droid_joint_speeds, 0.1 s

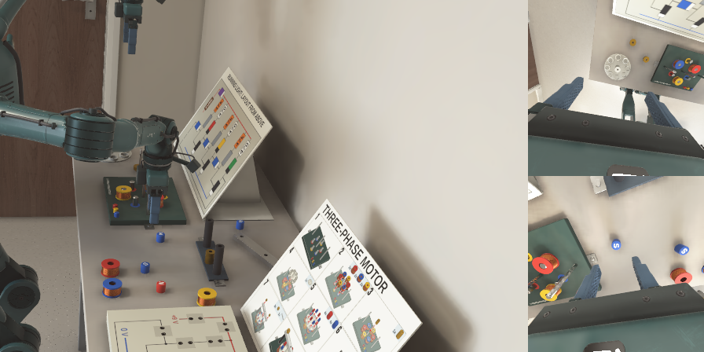R joints 97 43 -109 102 93 -74 62, 460 -190 77, 0 1 -100, -8 -100 -1, 56. L joints 142 54 -127 89 118 -99 28, 448 348 332, 0 0 -100, 0 -100 0, 110. Torso joints 343. Base. Camera 188 -1735 896, 30 86 -41, 95 -27 13

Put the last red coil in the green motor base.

[0.08, 0.75, -0.08, 0.63, -0.19, -0.09, -0.16, 0.49, 0.00, 0.00, 0.00, 0.00, 0.00, 0.00, 0.00, 0.00, 0.000, 0.000, 0.000, 0.00]
